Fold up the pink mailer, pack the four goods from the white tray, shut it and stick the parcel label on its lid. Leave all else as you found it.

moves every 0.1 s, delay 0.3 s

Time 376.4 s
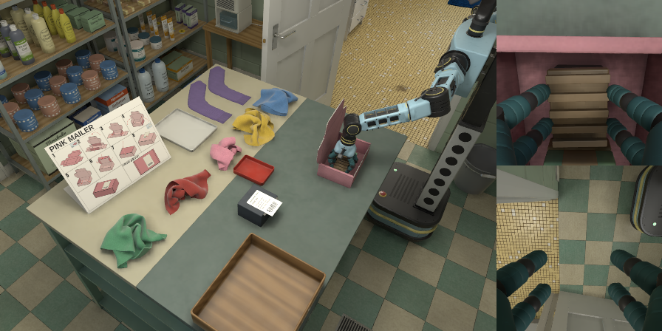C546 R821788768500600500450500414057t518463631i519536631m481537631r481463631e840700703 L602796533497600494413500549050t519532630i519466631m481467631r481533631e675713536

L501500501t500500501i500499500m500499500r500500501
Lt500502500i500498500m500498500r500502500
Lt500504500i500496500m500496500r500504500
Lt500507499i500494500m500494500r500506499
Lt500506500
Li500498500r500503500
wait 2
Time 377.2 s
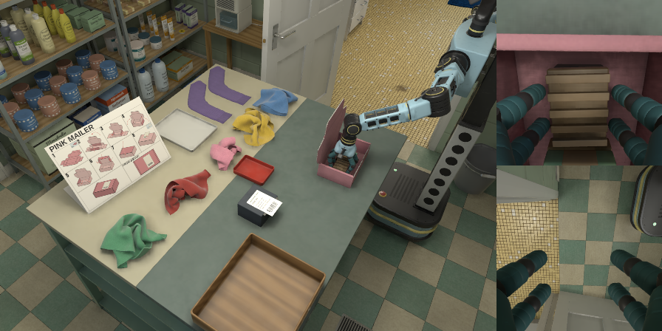C546 R821788768500600500450500414057t518463631i519536631m481537631r481463631e840700702 L602796533497600494413500549064t519539631i519460631m481461631r481540631e675713536

hold
Re500496502 L500487500e502492499
L500474500
L501459499
L503452499
L506447497
L509448495
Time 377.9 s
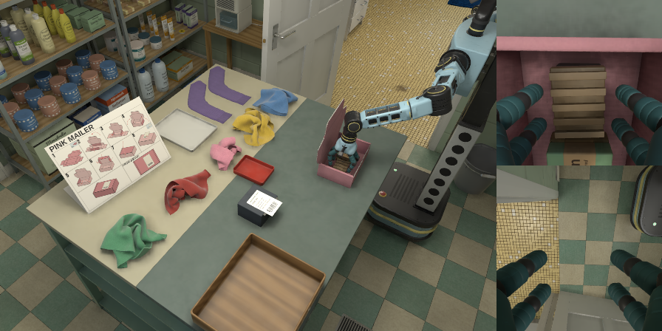C546 R821788768500600500450500414057t518463631i519536631m481537631r481463631e840699703 L602789533496600494413500549065t519541631i519459631m481459631r481541631e676710536

L513453493
L515462492
L512475494
hold
hold
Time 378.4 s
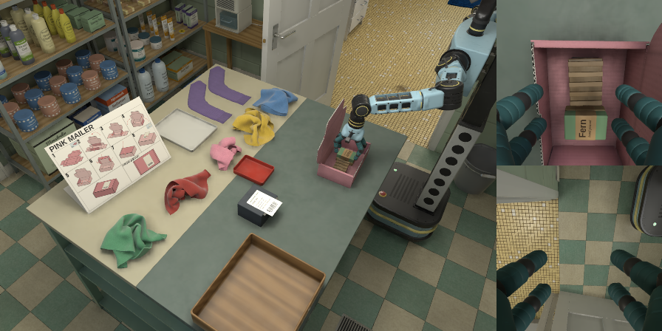C546 R821788768500600500450500414057t518463631i519536631m481537631r481463631e840699703 L605769531496600494413499549065t519541631i519459631m481459631r481541631e683702534

hold
hold
hold
B497501500
B486503501
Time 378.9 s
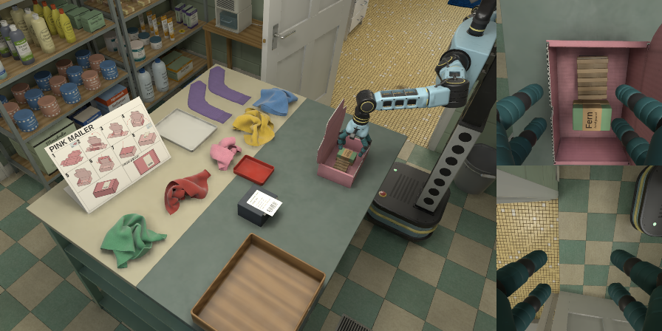C546 R821788768500600500449500414057t518463631i519536631m481537631r481463631e840699703 L607766530496600494413500549065t519541631i519459631m481459631r481541631e685700533

B472506502
B459508503
B449510503
B444511503
B444512503
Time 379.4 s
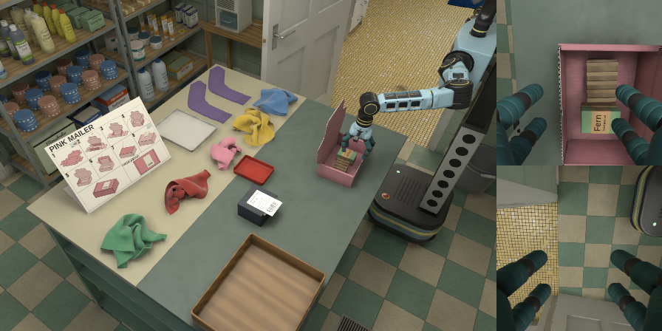C546 R827788762501600500450500413057t518463631i519536631m481537631r481463631e847699696 L614766523497600494413501549065t519541631i519459631m481459631r481541631e693700526

B448511503
B456509503
B468506502
B483503501
B495503500
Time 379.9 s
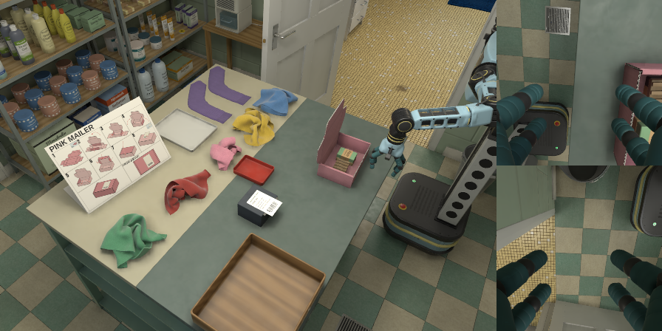C546 R848788741500600501451501413057t518463631i519536631m481537631r481463631e867699678 L638766498496600494412500548065t519541631i519459631m481459631r481541631e714700505

B500507500
B500514501
B499521501
B498528501
B497534501
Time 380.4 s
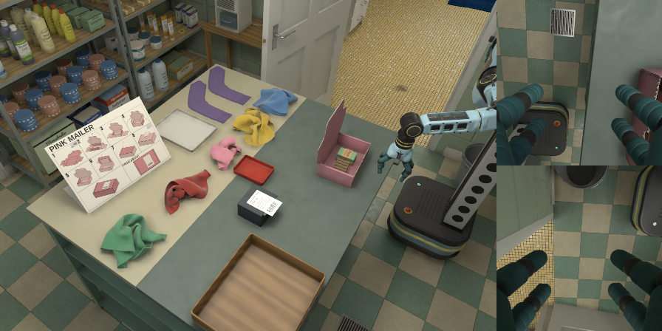C546 R847789739500600500451500413057t518463631i519536631m481537631r481463631e868699673 L638766496497600493412500548065t519541631i519459631m481459631r481541631e716700500

B497540502
B496546502
B496552502
B496556502
B496560503
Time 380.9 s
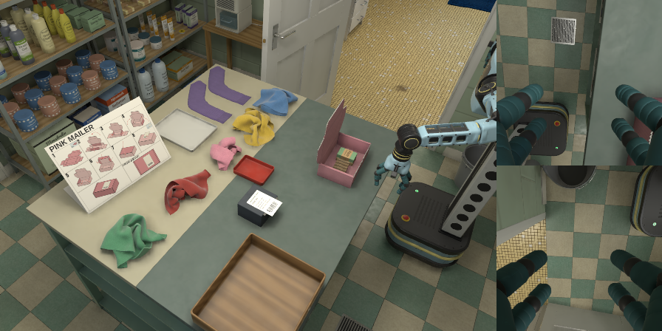C546 R838788722500600500452500413057t518463631i519536631m481537631r481463631e859699656 L631766478497600494412500547065t519541631i519459631m481459631r481541631e708700483

B495564503
B495566503
B495568503
B495569503
B494570503
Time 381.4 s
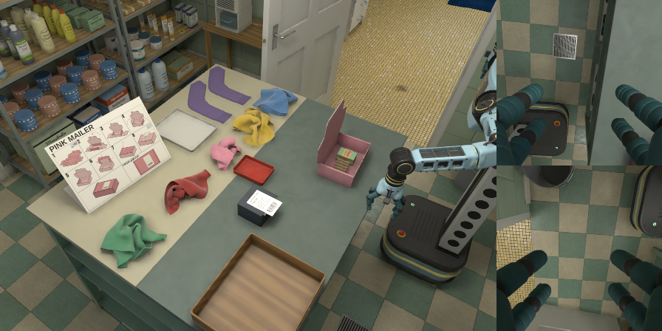C546 R822788693500600500452500412057t518463631i519536631m481537631r481463631e844699629 L617766448497600494411500546065t519541631i519459631m481459631r481541631e694700454

B494570503
B495569503
B495567502
B495565502
B495562502
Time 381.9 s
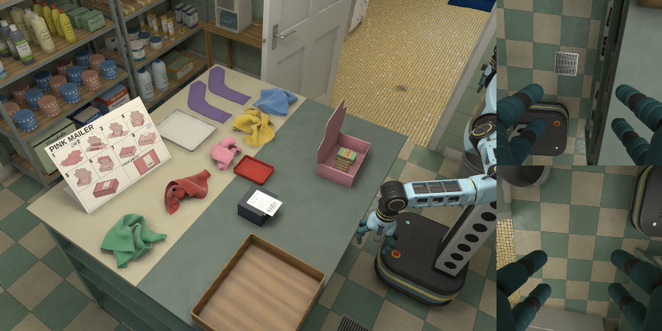C546 R804788661500600500453500412057t518463631i519536631m481537631r481463631e827699597 L602766413497600494411500545065t519541631i519459631m481459631r481541631e679700420

B496557503
B496553503
B497548502
B497543501
B497537501
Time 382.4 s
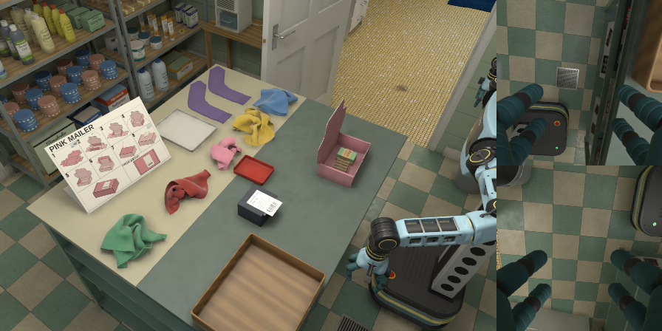C546 R789788633500600501454501411057t518463631i519536631m481537631r481463631e813699569 L589766383497600494411500545065t519541631i519459631m481459631r481541631e666700391

B497531502
B498524501
B499517501
B500509500
hold
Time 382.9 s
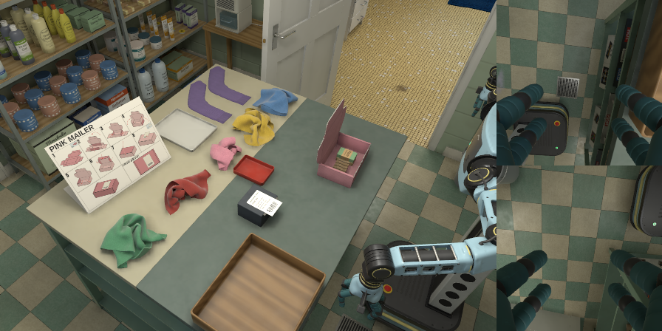C546 R780788617500600501455501411057t518463631i519536631m481537631r481463631e804699553 L581766366497600494410500544065t519541631i519459631m481459631r481541631e659700374

hold
hold
hold
hold
R485495501t500509500i500490501m500491500r500509500 L500498515t500490500i500510500m500510500r500491500
